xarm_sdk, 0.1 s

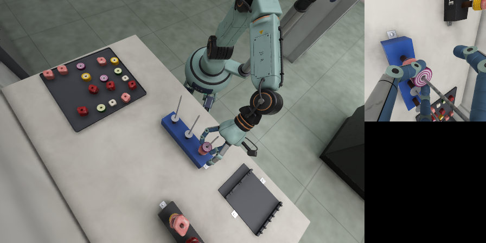R 554 93 157, 49 -28 -82, 29 -84 46, 58, tips 0 -7 147, 50 29 147, -39 23 147. Base. Camera 773 -45 743, -44 0 -90, -32 93 16
arm.set_servo_cartesian([554.2, 93.1, 157.0, 151.0, -19.6, 29.4])
arm.set_gripper_position(346)
arm.move_thumb(0.0, -7.3, 147.2)
arm.move_index(50.0, 28.9, 146.8)
arm.move_middle(-39.5, 23.3, 146.7)
base.move(0.0, 0.0, 0.0)

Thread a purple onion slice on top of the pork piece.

arm.set_servo_cartesian([554.4, 93.2, 145.0, 151.1, -19.6, 29.4])
arm.set_gripper_position(260)
arm.move_thumb(0.0, -3.7, 145.6)
arm.move_index(50.2, 29.1, 146.8)
arm.move_middle(-33.2, 18.7, 145.8)
base.move(0.0, 0.2, 0.0)
